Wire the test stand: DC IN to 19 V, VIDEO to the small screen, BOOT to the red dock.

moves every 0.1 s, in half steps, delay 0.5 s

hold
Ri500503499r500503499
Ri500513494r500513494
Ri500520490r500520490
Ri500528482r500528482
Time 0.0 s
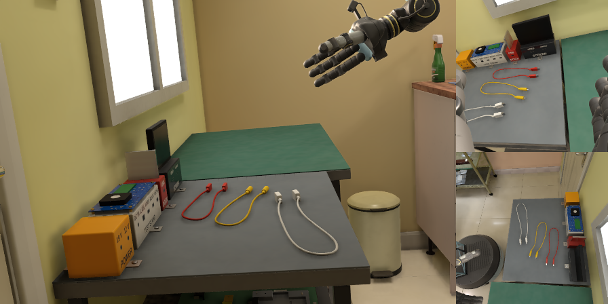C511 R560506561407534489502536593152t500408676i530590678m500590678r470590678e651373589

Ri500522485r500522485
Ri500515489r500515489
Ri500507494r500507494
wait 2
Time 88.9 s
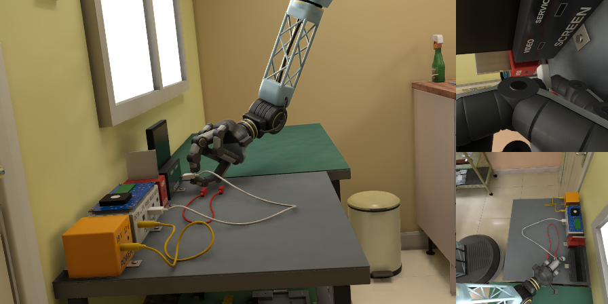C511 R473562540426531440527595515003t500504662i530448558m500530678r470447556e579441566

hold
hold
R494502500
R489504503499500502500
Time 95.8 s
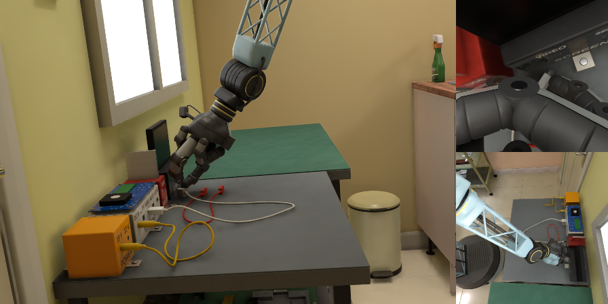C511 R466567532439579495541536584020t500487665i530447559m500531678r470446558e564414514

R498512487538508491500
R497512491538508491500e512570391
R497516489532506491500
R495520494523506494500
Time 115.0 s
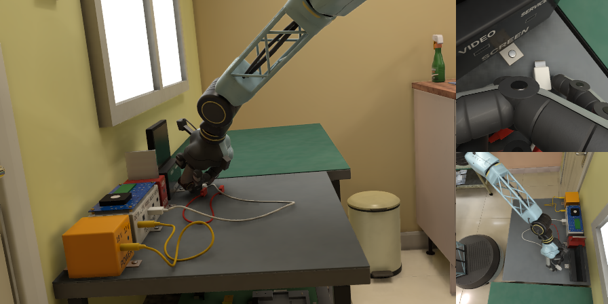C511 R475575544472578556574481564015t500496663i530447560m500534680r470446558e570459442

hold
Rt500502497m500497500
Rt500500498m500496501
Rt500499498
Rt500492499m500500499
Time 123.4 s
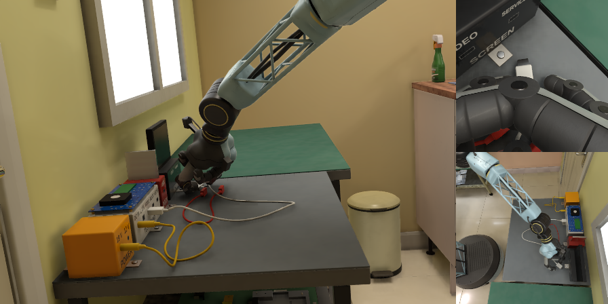C511 R478574546473575560581484556030t500471665i530446560m500525678r470445559e572464438

R498502499503500497500t500502499
R496502499506500493500t500502497
R497502497506500495500
R498500499t500501499
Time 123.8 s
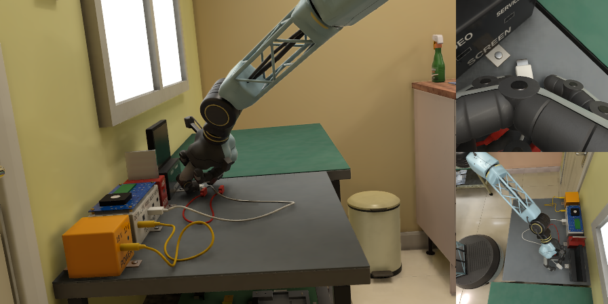C511 R478574546474575560582485555028t500474666i530446560m500525678r470445559e572465438

Rt500499501
Rt500499502
Rt500498502
Rm500491499
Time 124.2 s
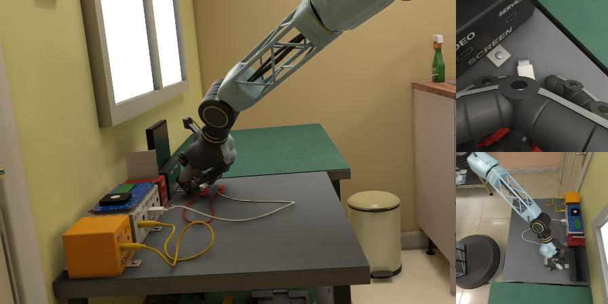C511 R478574546475575562582482554026t500475666i530446560m500525678r470445559e573468437

Rt500499500m500487496
Rt500501498m500487496
Rt500500498m500487495
Rt500499498m500488494
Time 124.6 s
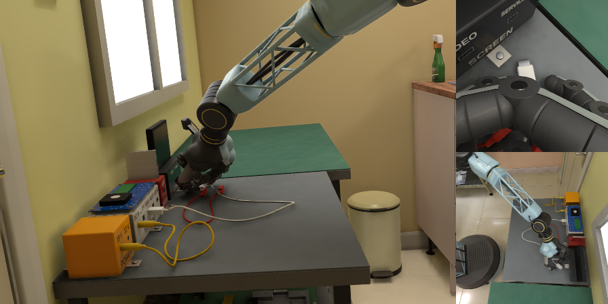C511 R478574546476574563582481554026t500475665i530446560m500525678r470445559e573469437

Rt500500498m500488494
Rt500502497m500488494
Rt500506497m500488494
Rt500510497m500488494
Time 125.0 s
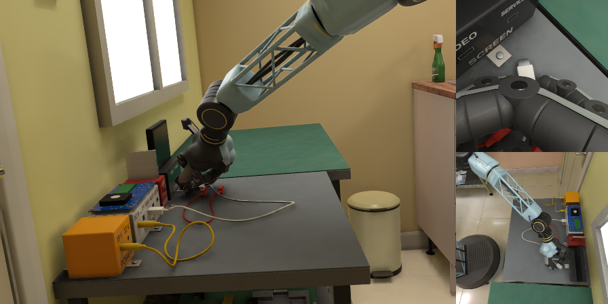C511 R478574545476574563582481554018t500475666i530446560m500516676r470445559e573469437

Rt500515495
hold
hold
hold
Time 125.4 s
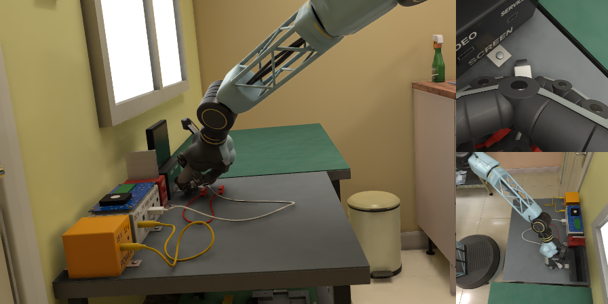C511 R478574546476574563582481554014t500472664i530446560m500509672r470445559e573469437

Rm500485493
hold
R500498500500496500500t500511495
R499488498498486501500
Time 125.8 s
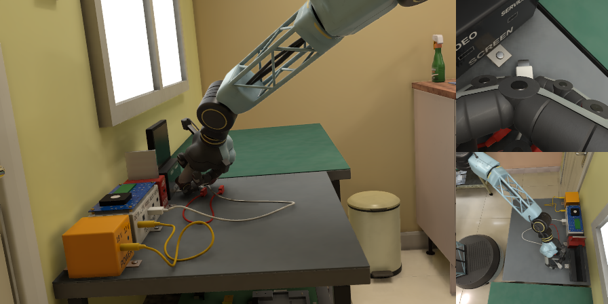C511 R478574545476574563582481554013t500474664i530446560m500511673r470445559e573469437

R497478497495478503500t500510495e483416514
R497478497493476502500e476404531
R499488498495476503500
R497492497495478503500
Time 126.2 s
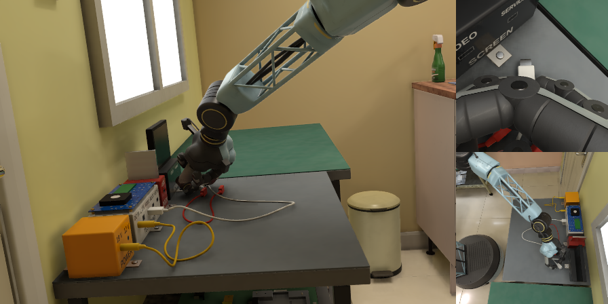C511 R478574545476574563582481554013t500476664i530446560m500512673r470445559e573469437

R497494497494478500500
R497494497494478500500
R497492497493478502500
R493490496493478502500e484412639
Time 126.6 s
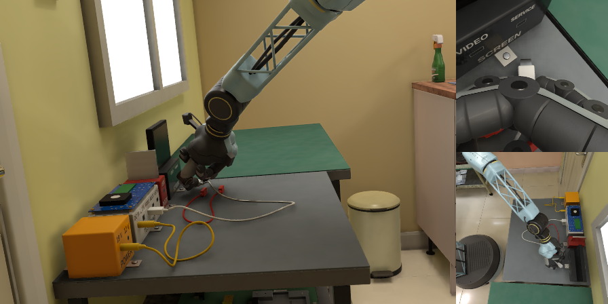C511 R477571545467575557574483565012t500476664i530446560m500512673r470445559e570455440

R491490495493474502500e492430631
R492492491491472503500e499440631
R490490491491472503500e503450630
R488488490491472503500e507460623
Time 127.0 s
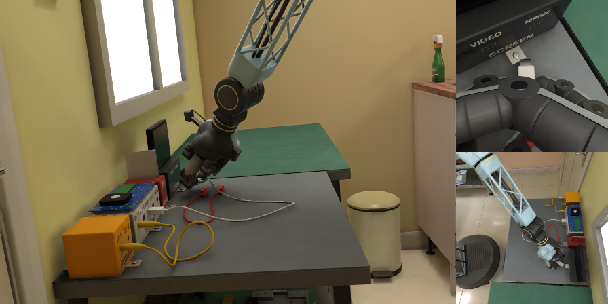C511 R476570544459576550564486576013t500475664i530446560m500512673r470445559e564432458

R490488491493478502500e509472597
Re507484554
hold
hold
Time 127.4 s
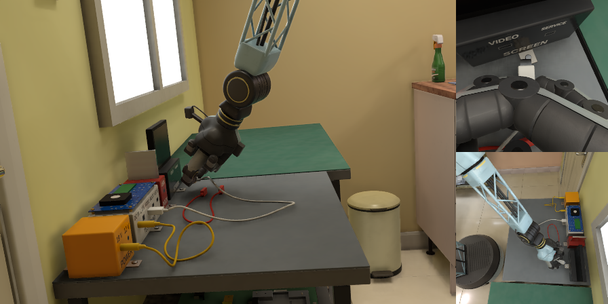C511 R474568542448577537548490587013t500476664i530446560m500512673r470445559e562417484

R501502502498500499500
hold
R500500500
hold
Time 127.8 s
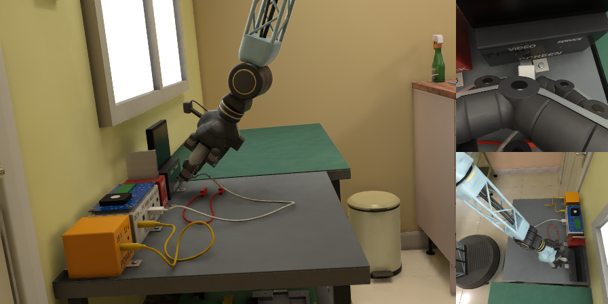C511 R472565540442577526535494594012t500476664i530446560m500512673r470445559e564411501

hold
hold
hold
hold
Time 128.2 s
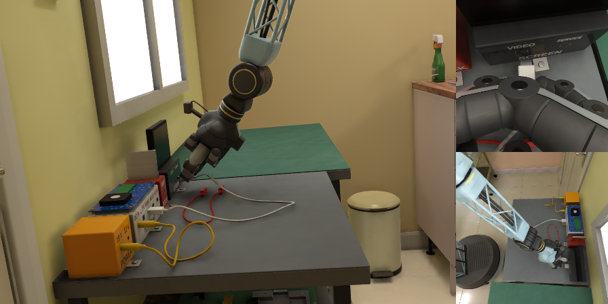C511 R472566540442577526535495594013t500476664i530446560m500512673r470445559e564411502

hold
hold
hold
hold
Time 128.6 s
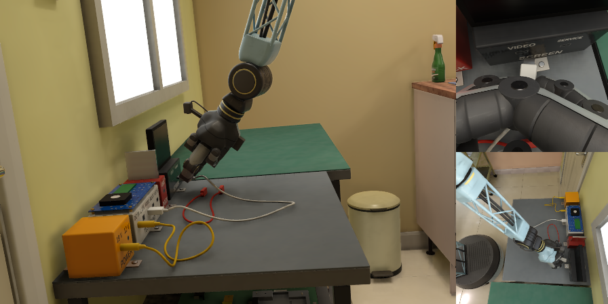C511 R472566540442578526535495594012t500476664i530446560m500512673r470445559e564411502

hold
hold
hold
hold
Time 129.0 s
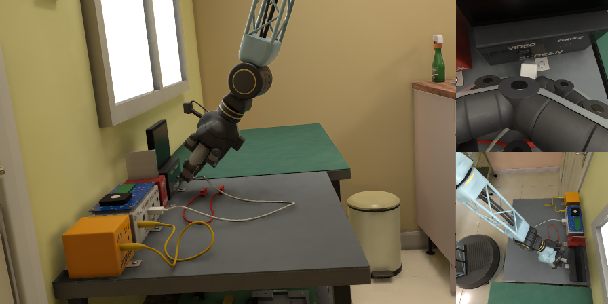C511 R472566540442578526535495594012t500477664i530446560m500512673r470445559e564411502

hold
hold
hold
R499502502496490499500
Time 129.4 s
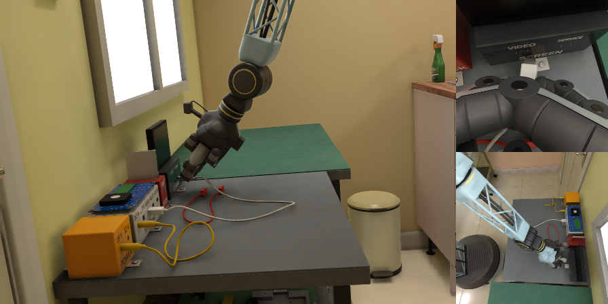C511 R472566540442578526535495594011t500477664i530446560m500511673r470445559e564411502

R497502503490482497500
R498502508488478499500
R497500503488478499500
R498500501488478499500
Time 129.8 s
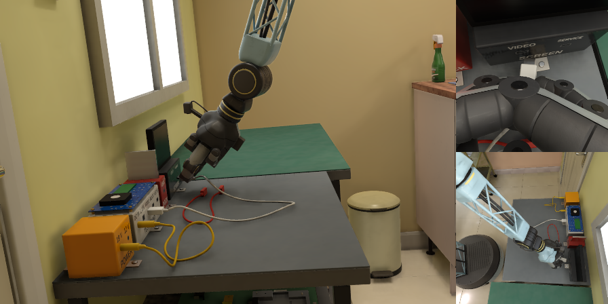C511 R472566540442578526535495594012t500476664i530446560m500511673r470445559e564411502

R497500503488480499500
R498500506492488500500
hold
hold
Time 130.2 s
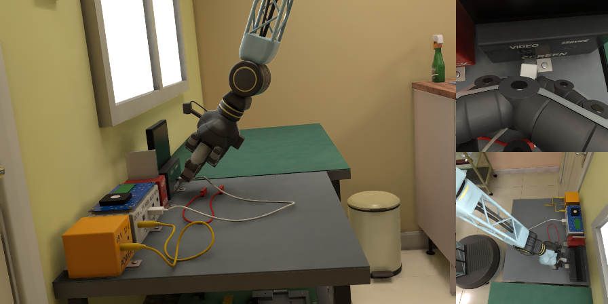C511 R472566540441579518527498596012t500476664i530446560m500511673r470445559e566410517

R501500498498498499500
hold
hold
hold
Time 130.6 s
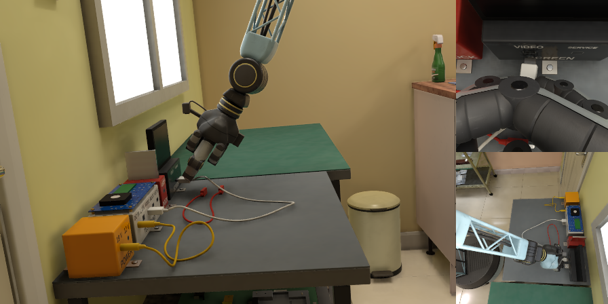C511 R471566541441580504513505599011t500477664i530446560m500511673r470445559e570412536

hold
R499498504488500497500
R496496505479498494500
R495494509482498497500
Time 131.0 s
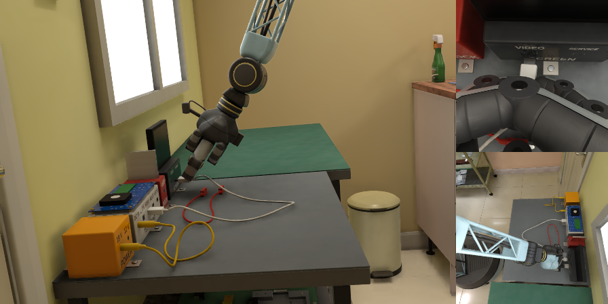C511 R471566541441581502512506599012t500476664i530446560m500511673r470445559e571412538

R494494505
R495498496
R494500498
hold
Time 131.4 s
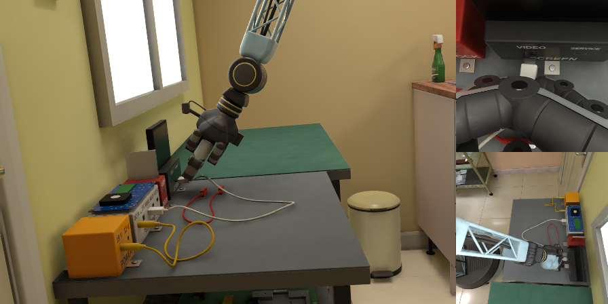C511 R471566540442581500512509599012t500476664i530446560m500511673r470445559e572413541

R496500501
R487500500
R479500502500498500500
R480498503500496500500
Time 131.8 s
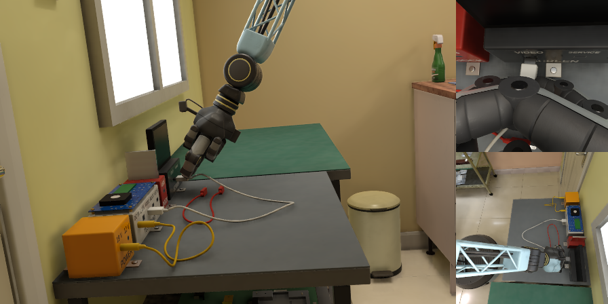C511 R470565541443582493511516598011t500477665i530446560m500511673r470445559e576415551

hold
hold
hold
R484500499
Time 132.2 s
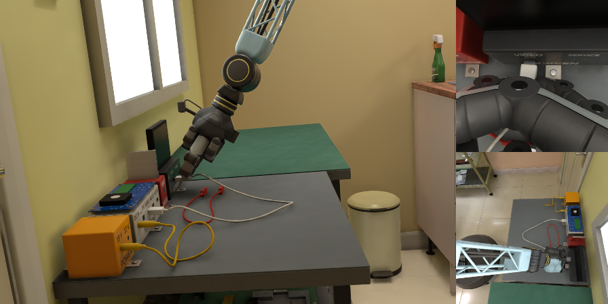C511 R469566541443582493511516598012t500476664i530446560m500511673r470445559e575416551

R480500498
R482500499
hold
hold
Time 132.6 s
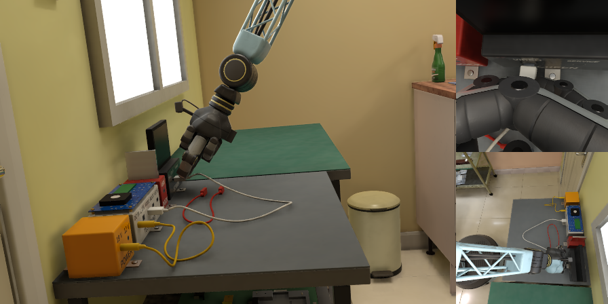C511 R468566542444582492510516598012t500476664i530446560m500510672r470445559e576417552

hold
hold
hold
hold
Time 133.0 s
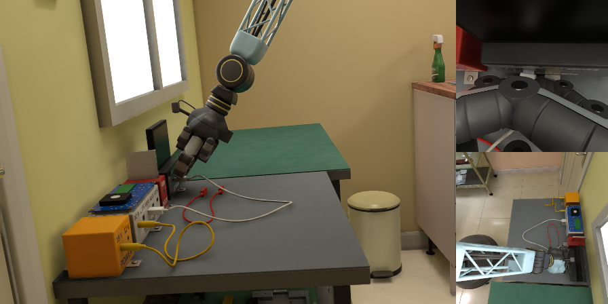C511 R466566542443582492510516598011t500476665i530446560m500510672r470445559e575418552

hold
hold
hold
R499500498
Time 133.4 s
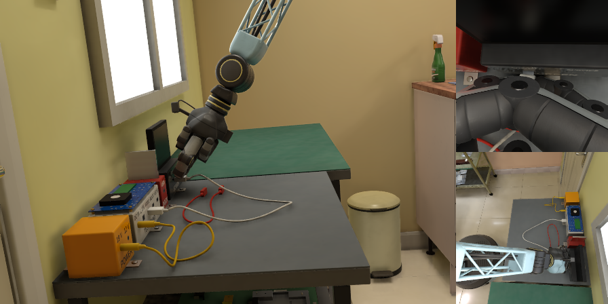C511 R465566542443582492510516598012t500476664i530446560m500510672r470445559e575418552

R500498500
hold
hold
hold
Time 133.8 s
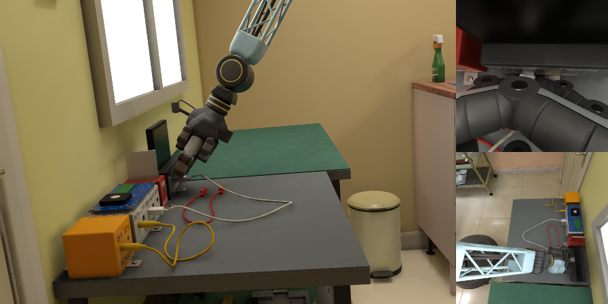C511 R465566542443582492510516598012t500475664i530446560m500510672r470445559e575418552

Rt500491501m500505501
Rt500484504m500507500
R499500498t500484503m500510503
Rt500491502m500513504
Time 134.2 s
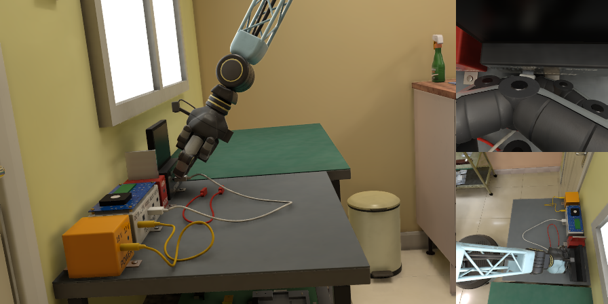C511 R466565542443582492509516598011t500476665i530446560m500510672r470445559e575418552

Rt500501501m500513504
Rt500506500m500512503
Rm500507502
hold
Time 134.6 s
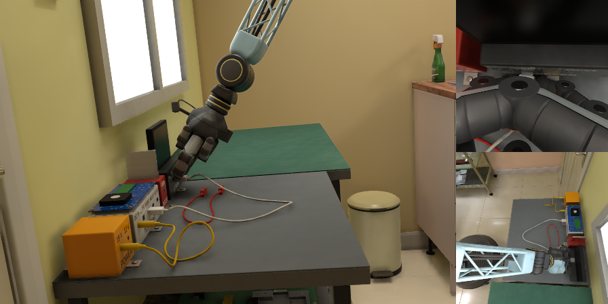C511 R465565542443582492509516598023t500468667i530446560m500514672r470445559e575418552

Rm500501501
hold
Rt500501500
hold
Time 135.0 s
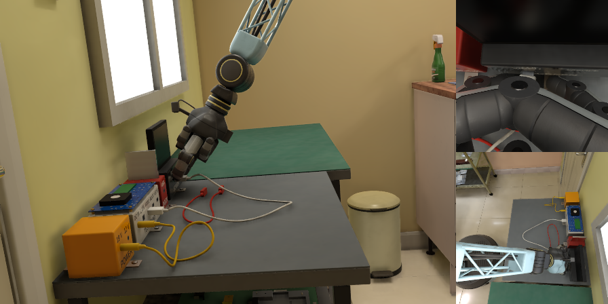C511 R465565542443582492510516598039t500466668i530446560m500529677r470445559e575418552

R502500499
R513502491
R522502483
R527504479502502501500
R527504481506504502500e487476459
R522506483512508503500e474474426
R512504487517510507500
R506500495515508506500
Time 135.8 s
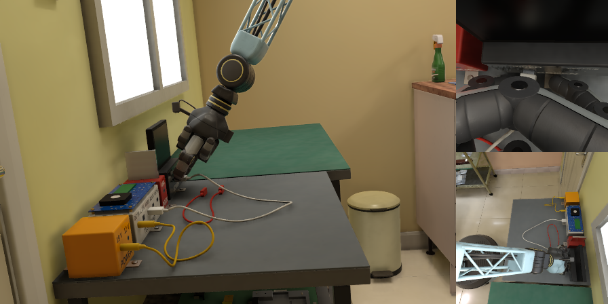C511 R466566542443582492510516598039t500469668i530446560m500531678r470445559e575418552

R502500501510506503500
hold
hold
hold
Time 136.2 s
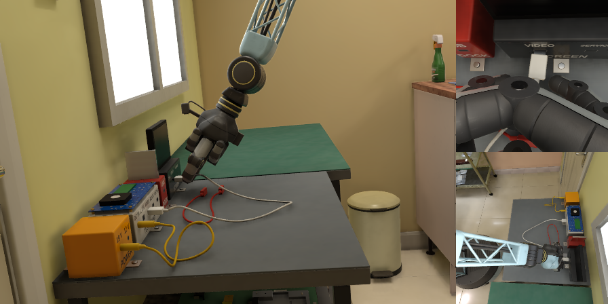C511 R472567537442581497512513598039t500469668i530446560m500531678r470445559e573413544

hold
R501500496
R500500492
R500500492
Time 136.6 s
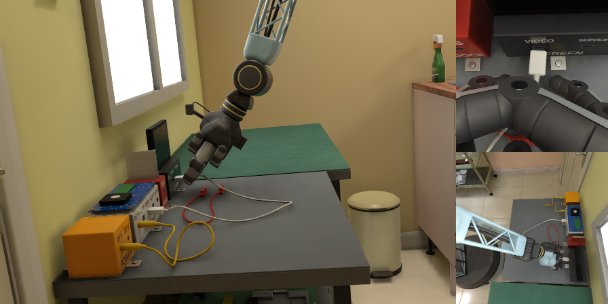C511 R473567537439579505516506598039t500469668i530446560m500531678r470445559e569411533

hold
hold
hold
Rt500513498m500492500
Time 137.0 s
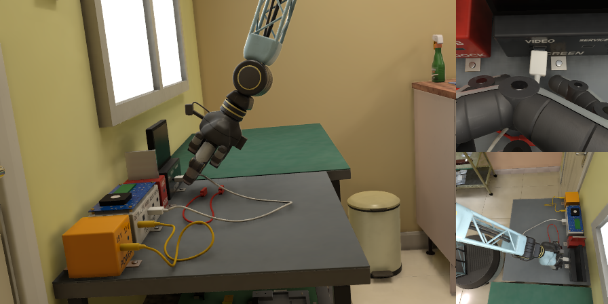C511 R472567537439579505516506598039t500469668i530446560m500531678r470445559e569411532

Rt500513501
Rt500513501
Rt500513500
Rt500514498m500497500
Rt500514497m500496500
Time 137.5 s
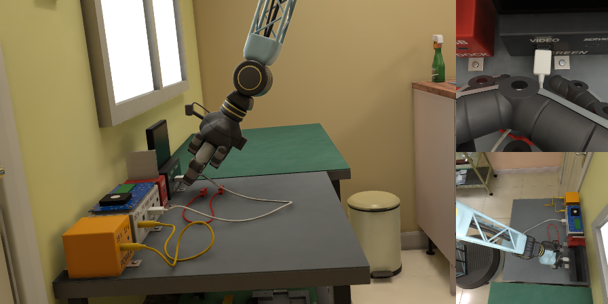C511 R473567536439579505516506598039t500469668i530446560m500531678r470445559e569411531

Rm500495500
Rm500495499
hold
Rm500497498
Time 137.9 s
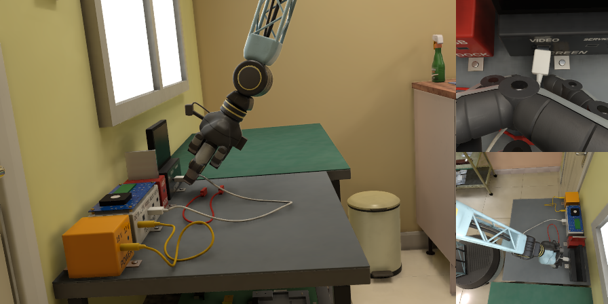C511 R473567536439579505516506598018t500482668i530446560m500524678r470445559e569411531

hold
Rt500502499m500498498
Rm500500498
R499498502m500501499
